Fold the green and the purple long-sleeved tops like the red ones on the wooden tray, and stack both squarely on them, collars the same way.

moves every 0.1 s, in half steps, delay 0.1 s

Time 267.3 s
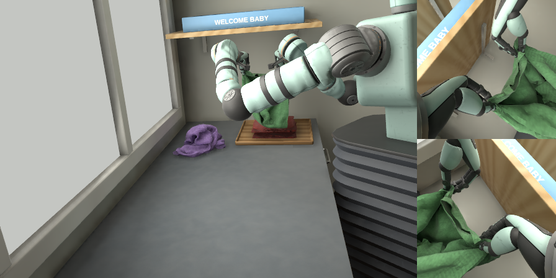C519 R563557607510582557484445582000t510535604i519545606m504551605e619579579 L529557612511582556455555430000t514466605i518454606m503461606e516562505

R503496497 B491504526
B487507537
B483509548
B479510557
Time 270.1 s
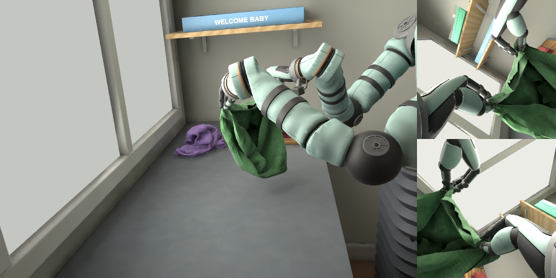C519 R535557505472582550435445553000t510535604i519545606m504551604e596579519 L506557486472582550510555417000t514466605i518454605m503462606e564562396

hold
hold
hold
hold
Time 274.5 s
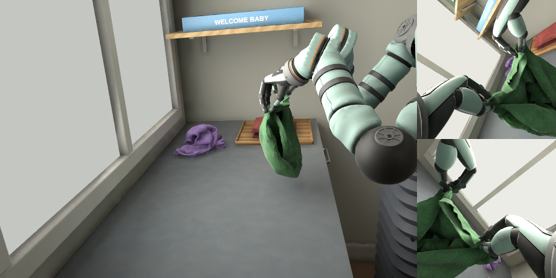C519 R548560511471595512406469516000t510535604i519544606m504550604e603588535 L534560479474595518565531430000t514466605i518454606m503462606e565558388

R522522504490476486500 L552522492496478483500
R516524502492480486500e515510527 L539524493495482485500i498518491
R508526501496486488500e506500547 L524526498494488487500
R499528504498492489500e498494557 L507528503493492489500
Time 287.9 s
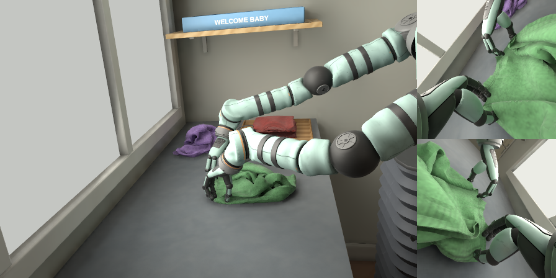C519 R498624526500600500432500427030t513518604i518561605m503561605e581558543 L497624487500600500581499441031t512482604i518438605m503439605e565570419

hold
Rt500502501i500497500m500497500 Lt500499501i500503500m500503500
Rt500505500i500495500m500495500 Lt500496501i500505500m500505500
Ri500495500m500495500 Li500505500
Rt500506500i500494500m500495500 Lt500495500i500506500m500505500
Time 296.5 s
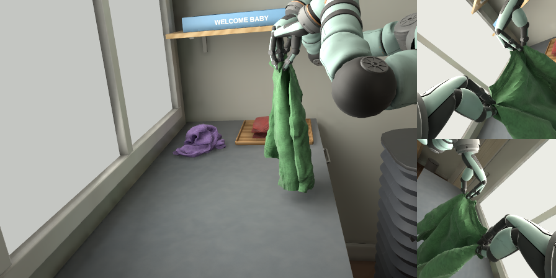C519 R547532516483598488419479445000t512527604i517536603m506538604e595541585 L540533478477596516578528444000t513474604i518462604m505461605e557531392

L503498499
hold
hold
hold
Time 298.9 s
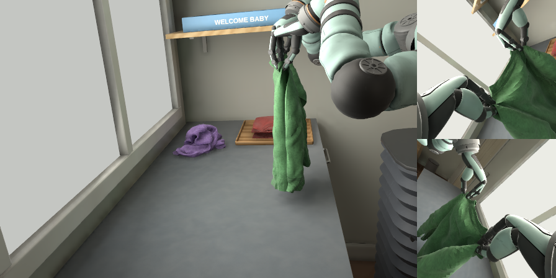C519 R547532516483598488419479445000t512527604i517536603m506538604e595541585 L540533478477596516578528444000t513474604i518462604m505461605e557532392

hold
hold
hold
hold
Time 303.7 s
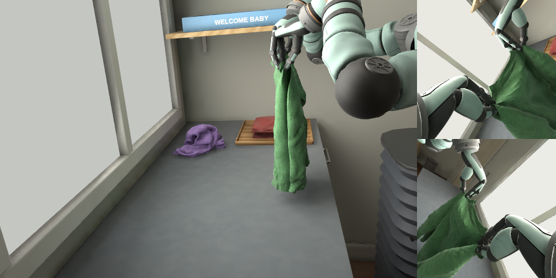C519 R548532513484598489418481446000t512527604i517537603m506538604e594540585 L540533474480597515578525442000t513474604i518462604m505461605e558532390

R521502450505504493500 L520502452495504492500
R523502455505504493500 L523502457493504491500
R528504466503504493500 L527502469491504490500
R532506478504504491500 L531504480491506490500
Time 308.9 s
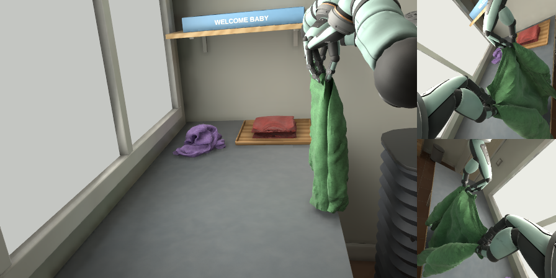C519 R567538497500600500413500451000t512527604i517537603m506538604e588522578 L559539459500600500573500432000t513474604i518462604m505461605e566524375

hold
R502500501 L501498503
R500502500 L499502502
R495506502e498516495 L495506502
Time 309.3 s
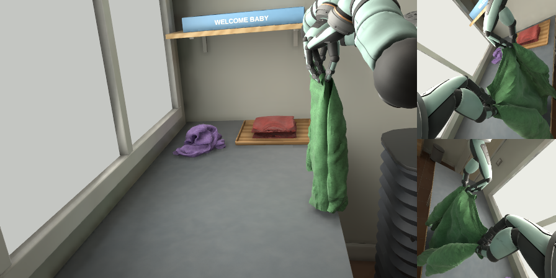C519 R567538497500600500413500451000t512527604i517537603m506538604e588522578 L559540459500600500573500432000t513474604i518462604m505461605e566524375

R490510503500502500500e497524497 L490510503
R486516503 L486516503500498500500
R483522504 L484520503
R480528507 L481524506500498500500
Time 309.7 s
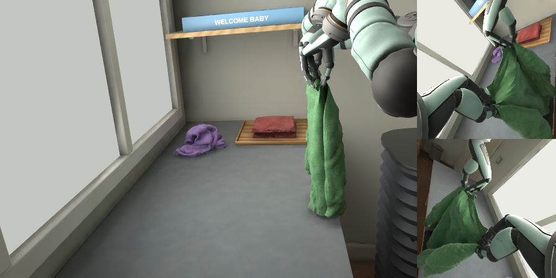C519 R563542498500600500412500452000t512527604i517537603m506538604e587527577 L556543460500600500574500433000t513474604i518462604m505461605e566527376

R476530508 L476530506499498502500
R472534506500502500500 L472534506499496502500e496550509
R467536507 L470536506e498550512
R467538507501502503500 L470538506500498500500e501546509
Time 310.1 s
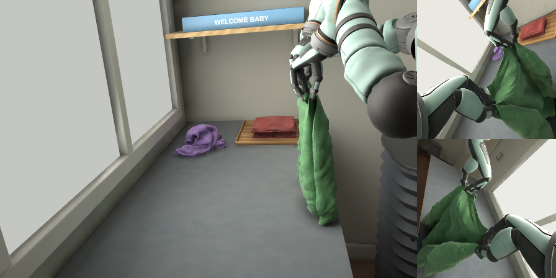C519 R557549499501600500412501452000t512527604i517537603m506538604e588535577 L550551461500600500575500434000t513474604i518462604m505461605e565535377

R469538508 L469538508500496500500e503544510
R469538508 L469536508e504544512
R469538508500502500500 L469536508499498502500
R467538507e507548488 L469536508501498503500
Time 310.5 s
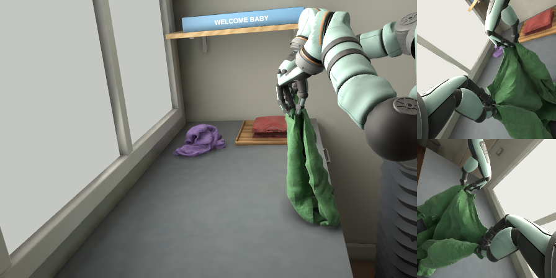C519 R549559501500600500412500453000t512527604i517537603m506538604e589545576 L543560462501600500576499435000t513474604i518462604m505461605e566545379

R467538507 L469536508501496503500
R467538509499502502500 L468536505
R467536509 L467536507500498500500
R467536507 L469538508500498500500
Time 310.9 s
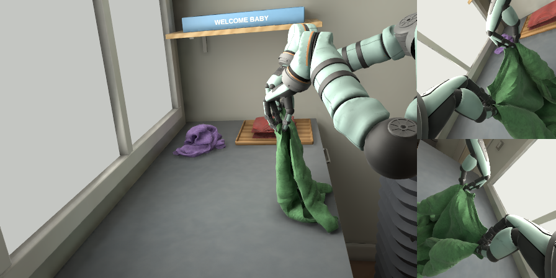C519 R541568502500600500411500454000t512527604i517537603m506538604e591554574 L535569464500600500578500437000t513474604i518462604m505461605e567553382

R467536507 L469536508499498502500
R467536509499502502500 L467536507499498502500
R467536507 L467536507499496502500
R467538507501502503500 L467536507e506532519
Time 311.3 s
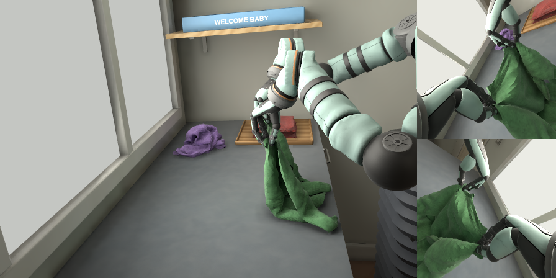C519 R533577504500600499411500455000t512527604i517537603m506538604e592560572 L527578465500600500579499438000t513474604i518462604m505461605e568559385

R467536509 L467536507502498501500e507532522
R467536509499502502500 L467536507
R467536509 L467536507499498502500
R467536507499502502500 L467536507499498502500
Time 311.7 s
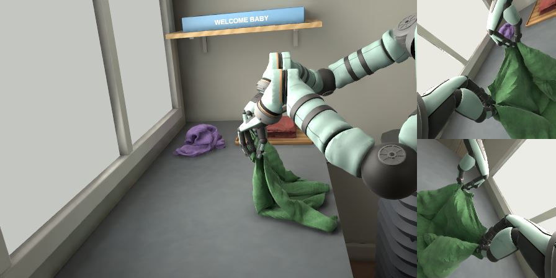C519 R525586505500600500410499456000t512527604i517537603m506538604e593565569 L519587467500600500580500439000t513474604i518462604m505461605e569565389

R467536507499502504500 L467534507500498500500
R467536509 L467534507500498500500
R467534509 L467534507
R467534509499502504500 L467536507501498503500
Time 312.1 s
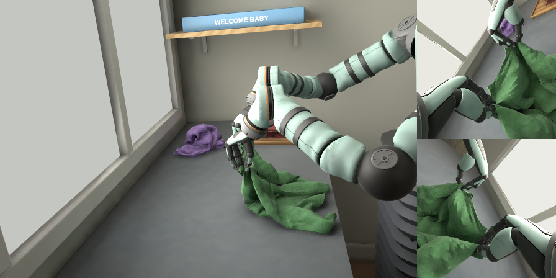C519 R517595507498600499410498457000t512527604i517537603m506538604e593568566 L511595468501600500580499441000t513474604i518462604m505461605e569569394

R467534507 L467534509
R467536509 L465534508
R465534508500502504500 L465534508
R465534508 L466534506
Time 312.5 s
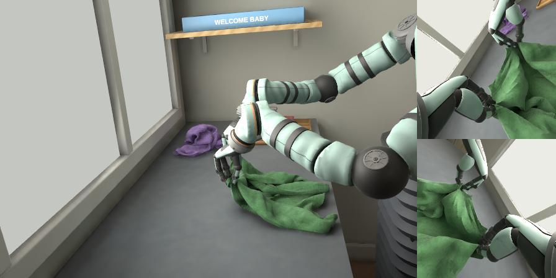C519 R509603508497600498410497458000t512527604i517537603m506538604e592569561 L503604470500600500581500441000t513474604i518462604m505461605e568571399

R466534506499502504500 L466532506
R465534508499502504500 L466532506
R467532509499502504500 L466532506
R469530508499502504500 L467530507
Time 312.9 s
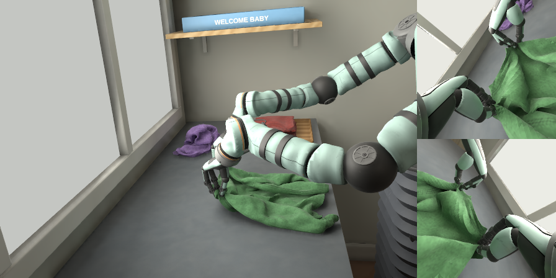C519 R500612510495600498409495459000t512527604i517537603m506538604e590569556 L495612471500600500581500441000t513474604i518462604m505461605e567571405

R470528506 L471526508
R474524505 L476524506
R481518506 L479520505
R485514505 L484516503
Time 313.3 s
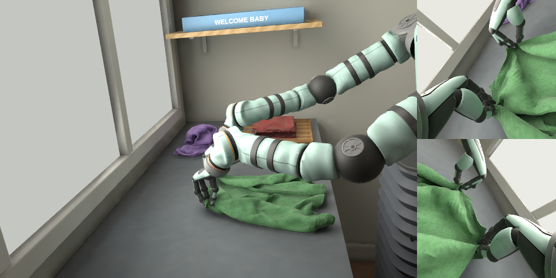C519 R494619511494600497409493459000t512527604i517537603m506538604e586566548 L488619473500600500581500441000t513474604i518462604m505461605e565569413

R488510504 L489510502
R495506502 L493504502
R497500501 L497500501
R502498501 L500498500
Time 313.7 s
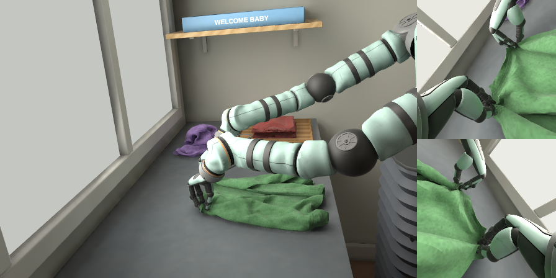C519 R491621512494600497409493459000t512527604i517537603m506538604e584563543 L485622473500600500581500441000t513474604i518462604m505461605e564568418

hold
hold
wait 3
R506494500
hold
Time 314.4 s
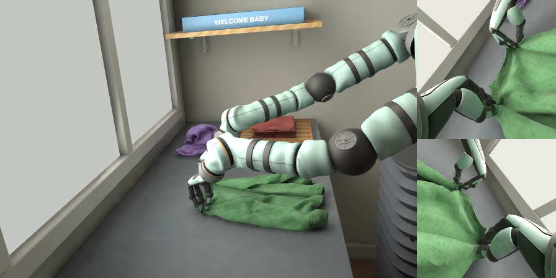C519 R490622512494600497409493459000t512527604i517537603m506538604e583563542 L485622473500600500581500441000t513474604i518462604m505461605e564568418

hold
R506496500
hold
Rt502518494i499492496m498495498 Lt502480493i498510495m499506496
Rt501509497i500503500m498504500 Lt501490497i499498500m498496499
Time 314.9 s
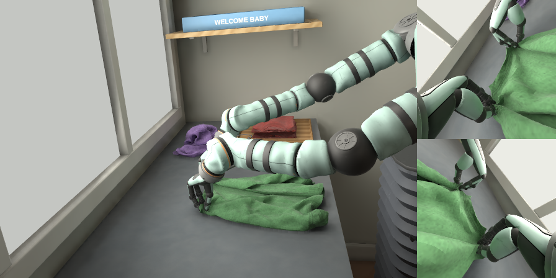C519 R491622512494600497409493459000t512527604i517537603m506538604e584563542 L485622473500600500581500441000t513474604i518462604m505461605e564568418

Rt501497500i501517502m499516501 Lt500501500i500485502m499484501
Rt500493501i500521502m500519502 Lt500506500i500485500m499484500
Rt500490501i500521500m500517500 Lt500509501i500481500m499484500
Rt500494501i500510500m500509500 Li500489500m499491500
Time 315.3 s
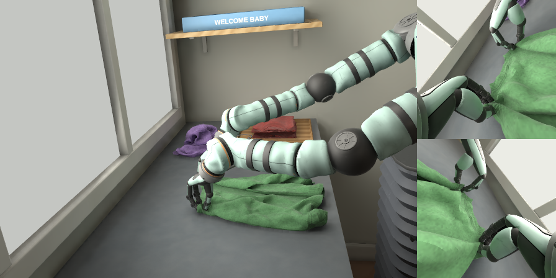C519 R491622512494600497409493459011t513526604i518549605m504550605e584563542 L485622473500600500581500441011t513474604i518451605m504449606e564568418

Ri500503500 Lt500503500i500495500m499496500
hold
Ri500499500
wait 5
L504496500
hold
hold
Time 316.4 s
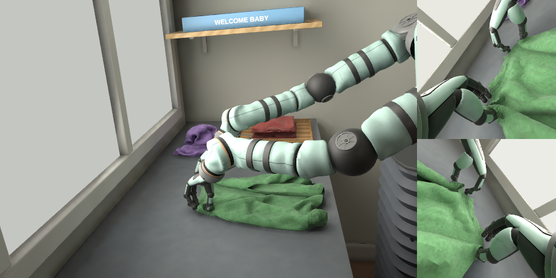C519 R491622512494600497409493459026t513520605i518559605m504559605e584563542 L485622473500600500581500441026t513480604i518441605m503441605e564568418

R504488501t500497500i500503500m500503500 L504486501500502500500t500503500i500497500m500497500
R506478502501498498500 L504476500500504500500
R507464503503494497500 L505464498500508500500
R507452503503492497500 L505454498500512500500
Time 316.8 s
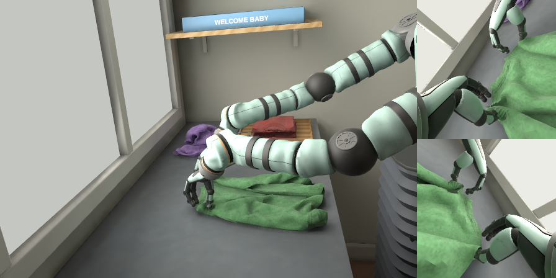C519 R491619512495600497409494458031t513518605i518561605m504561605e583563543 L485619473500600500580500439031t513482604i518439605m503439606e563568417

R509454504501490496500 L507454494500514500500
R513462505501488496500 L508462490498518499500
R518466509501486498500 L512468485498520499500
R524470511501484498500 L516470480500520500500
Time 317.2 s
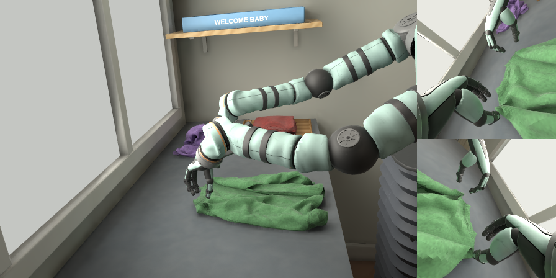C519 R493610513497600499413497451032t513517605i518562605m504562605e583561547 L486610472500600499571500430032t513483604i518439605m503438606e562565414

R533474515501484498500 L523472474501522498500
R540474518501482498500 L527474468501524498500
R547476518501480498500 L534476462500526500500
R552480520501480498500 L538480457500528500500
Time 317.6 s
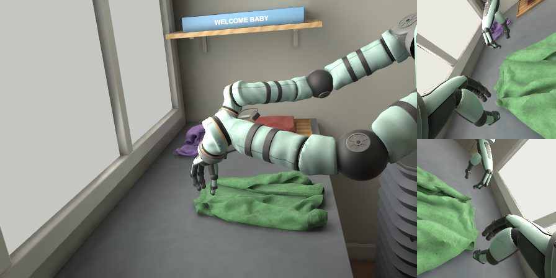C519 R500605517498600500420498440032t513517605i518562605m504562605e586563556 L491605465500600500558500419032t513483604i518439605m503438606e563565406

R559482525501478498500 L540482451501530498500
R565486527501476498500 L543484448501530498500
R567490527499474497500 L547488445500530500500
R563492526499476497500 L546492447501528498500
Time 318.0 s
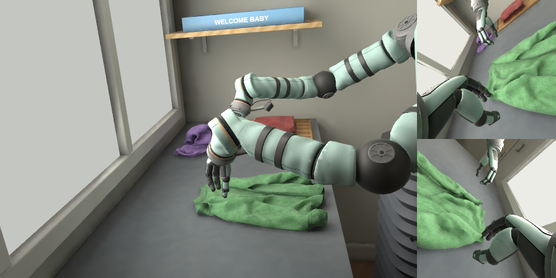C519 R512602522499600500432499427032t513517605i518562605m504562605e593566567 L500602454500600500539500408032t513483604i518438605m503438606e567566394

R550494521501482498500 L535496458501522498500
R534496513501488498500 L523498472501514498500
R517498506 L511498487
L503498497498502499500
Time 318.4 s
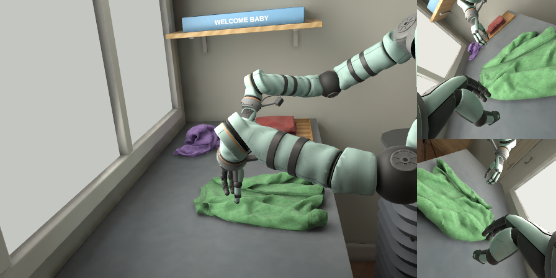C519 R522601526499600501441500419032t513517605i518562605m504562605e600568575 L506601446500600500525500403032t513483604i518438605m503438606e571566386

hold
hold
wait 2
R500498500
hold
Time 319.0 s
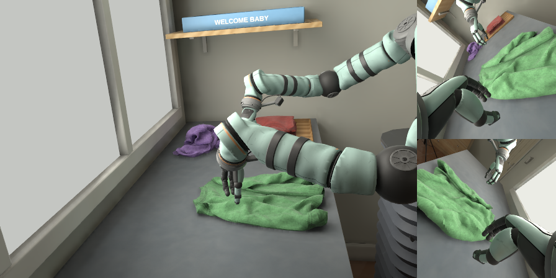C519 R522601526500600500441500419032t513517605i518562605m504562605e600568575 L506601446500600500524500403032t513483604i518438605m503438606e571566386

hold
hold
R503498499500502500500 L504496501500498500500
R503498497500506500500 L506496502500494500500
R503498493499512502500 L507498505500488500500
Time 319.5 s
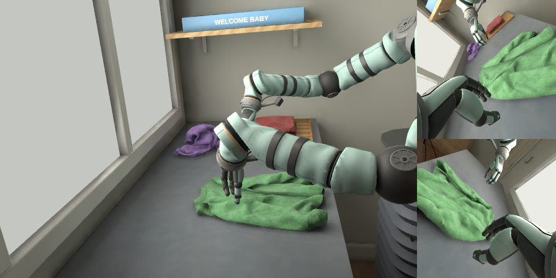C519 R521602526500600500441500419032t513517605i518562605m504562605e600568575 L506601446500600500525500403032t513483604i518438605m503438606e571566386

R504500489499518502500 L509502505500484500500
R505502487500522500500 L510502508500478500500
R506504485498526499500 L511504511500474500500
R506506483500528500500 L511508511500474500500
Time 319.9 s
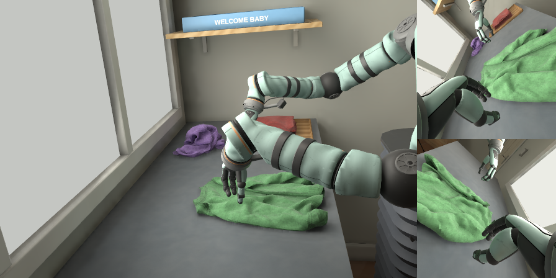C519 R522602524500600500431500428032t513517605i518562605m504562605e601570575 L507602448501600500537499407032t513483604i518438605m503438606e573567384

R506508483500528500500 L511508511502474501500
R506512485500528500500 L511508511501474503500
R505512487500528500500 L511512511499474502500
R503512486499528502500 L511512511500474500500
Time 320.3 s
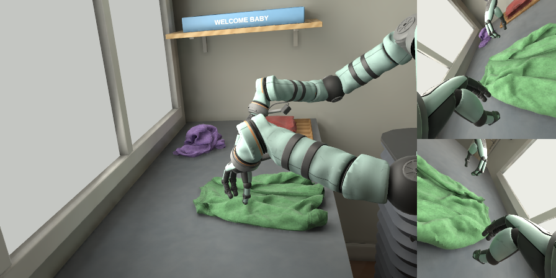C519 R523605520500600500417500444032t513517605i518562605m504562605e602573573 L509605450500600500555500416032t513483604i518438605m503438606e576570383

R504514484499528502500 L511514511500472500500
R506514485500528500500 L511514511500472500500
R505514487500528500500 L509514510500474500500
R504516489500528500500 L509516510500474500500
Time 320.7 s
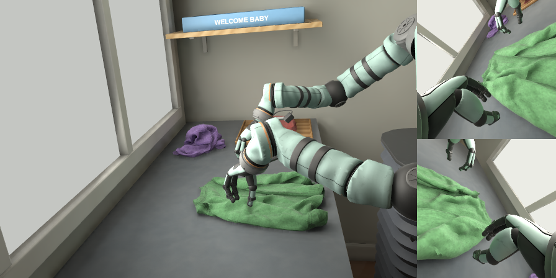C519 R523609517500600500407500464032t513517605i518562605m504562605e603577570 L511608452500600500571500430032t513483604i518438605m503438606e578573383

R505518487500528500500 L510518512500472500500
R505518487500530500500 L510518512499470502500
R505520487502530501500 L510518512499470502500
R504524489502526501500 L507522509500474500500
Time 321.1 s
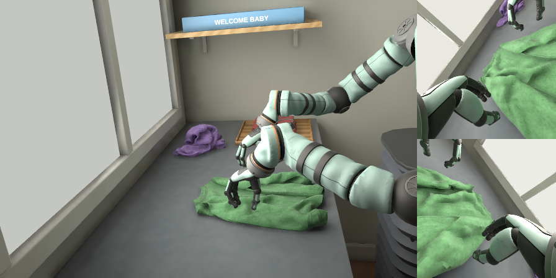C519 R524613514500600500401500486032t513517605i518562605m504562605e604581564 L513613455500600500585500447032t513483604i518438605m503438606e580578386

R504528491500522500500 L506528507500478500500
R502530494 L507532505
R503532499 L503532503500496500500
R502526501 L501524503
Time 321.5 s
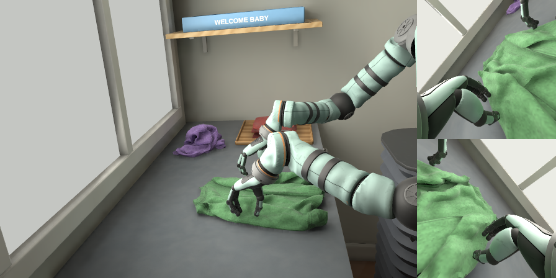C519 R524620512500600500400500501032t513517605i518562605m504562605e605585559 L514619456500600500592500461032t513483604i518438605m503438606e583582390

R502516501 L503516499
L503506499
hold
R502500501
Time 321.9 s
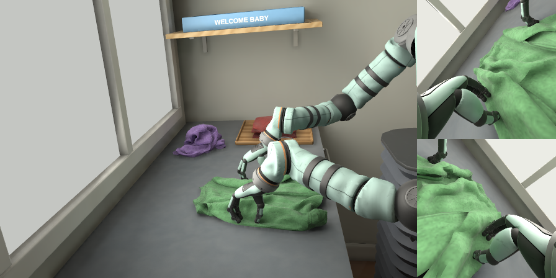C519 R524624512500600500400500501032t513517605i518562605m504562605e606585558 L514624456500600500592500461032t513483604i518438605m503438605e584584391

Rm499500501
Lm501500500
hold
Rt500503500i500498500m500497500 Lt500498501i500502501m500503500
R502500501500502500500t500505500i500495500m500495500 Lt500496500i500504500m500505500
Rm500495500 Lt500495500i500505500m500505500
R502500501500500500500t500505500i500495500m500495500 Lt500495500i500507500m500505500
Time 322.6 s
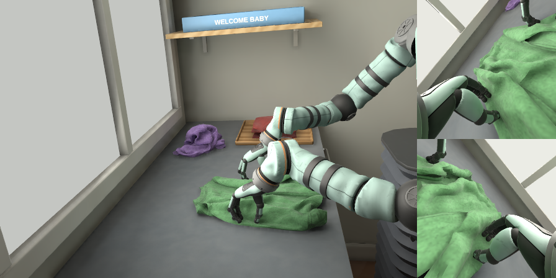C519 R524624512500600500400500502028t512519605i518559605m503559605e606586558 L514624456500600500592500461028t513481605i518440606m503441605e584584391

Rt500505500i500495500m500495500 Lt500495500m500505500
Rt500505500i500495500m500494500 Lt500495500i500506500m500505500
Rt500506500i500495500m500494500 Lt500495500i500507500m500505500
Rt500506500i500494500m500494500 Lt500495500i500507500m500505500
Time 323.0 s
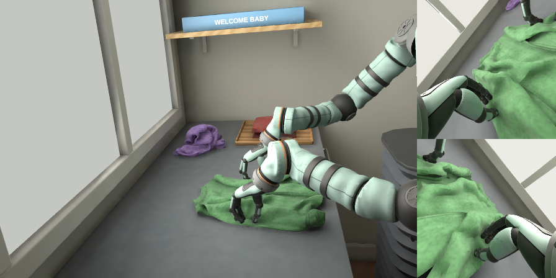C519 R524624512500600500400500502020t512522605i518555605m503553606e606586558 L514624456500600500592500461017t513476605i518446606m504447605e584584391

Rt500507500i500494500m500494500 Lt500495500i500508499m500505500
Rt501508500i500494500m500494500 Lt500494500i500509499m500506500
R502502501t501509499i500493500m500494500 Lt500494500i500508499m500506500
Rt501505499i500493500m500494500 Lt500494500i500507499m500506500
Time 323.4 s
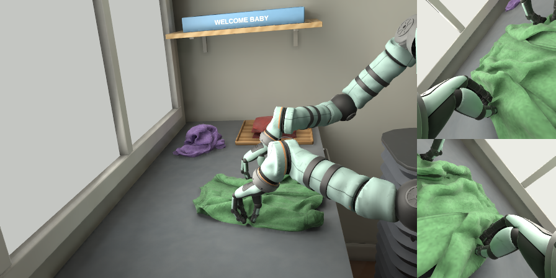C519 R524623512500600500400500502010t512525606i518548606m503547606e606586558 L514624456500600500592500461006t513472605i518454606m504453606e584584391

Ri500493499m500494500 Lt500492499i500507498m500506499
Ri500492498m500493499 Lt500491499m500506499
Rt501509498i500495498m501497498 Lt500494498i499503499m500501499
Rt501518495i499491497m501496497 Lt501486495i499508497m500503498
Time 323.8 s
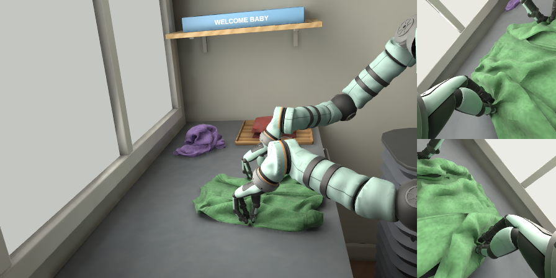C519 R524624512500600500400500502002t513527605i518541605m503541606e606585558 L514623456500600500592500461000t512470606i519457606m503458606e584584391

Rt502525491i498488495m501494496 Lt502478492i498513495m501506497
Rt503526490i498488494 Lt503474489i498516493m501508496
Ri498487494m500493497
Lt503474489
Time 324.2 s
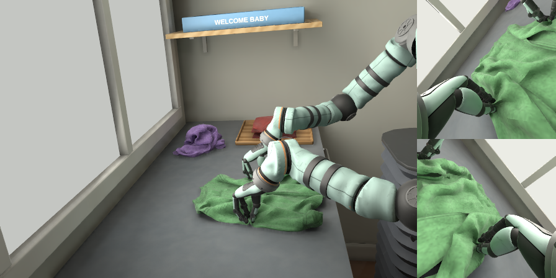C519 R524624512500600500400500502000t513529605i519540605m503541605e606586558 L514624456500600500592500461000t512469606i519458605m505458605e584584391

Rt502525490
Rm502494497
hold
hold
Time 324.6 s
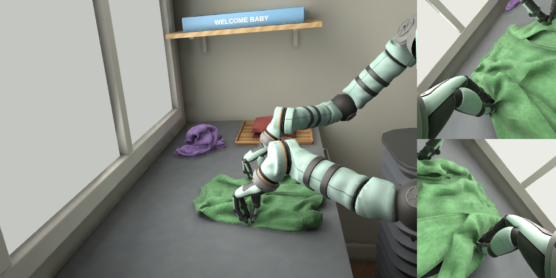C519 R524624512500600500400500502000t512530605i517540605m503540605e606586558 L514624456500600500592500461000t512469606i517458605m505458605e584584391

Ri499486493m500493496
hold
hold
hold
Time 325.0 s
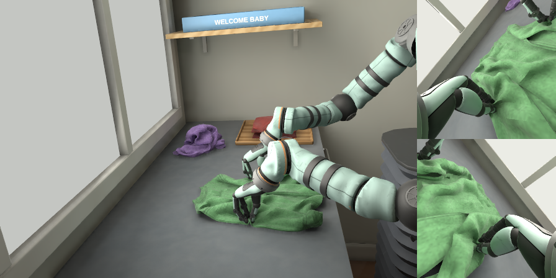C519 R524624512500600500400500502000t513530605i518541605m503539605e606586558 L514624456500600500592500461000t512469606i517458605m505458605e584584391

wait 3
R501496503 L500496500
R501490503 L500490500
R500482504t502525490 L499478497
R502472505 L500470496
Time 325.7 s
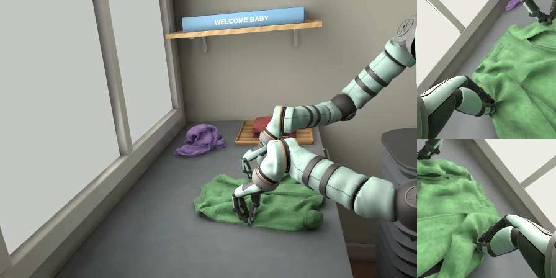C519 R524623512500600500400500502000t513530605i518541605m503539605e606586558 L514623456501600500592500461000t512469606i517458605m505458605e583583391

R501468509 L499468491
R501470515 L496472488
R498476521500504500500 L490476486500496500500
R494480526500508500500 L484478481498492499500
